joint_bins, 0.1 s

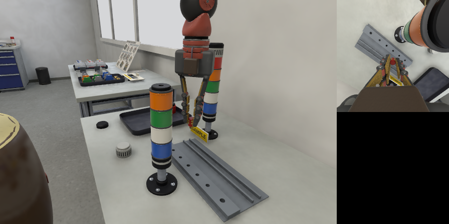R joints 31 14 32 91 1 42 129, 511 -291 188, 0 0 -100, -33 94 0, 16. Torso joints 212. Camera 93 -549 405, 71 58 -39, 63 -77 1

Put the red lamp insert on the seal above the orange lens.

129 123 124 129 128 137 127 0 128
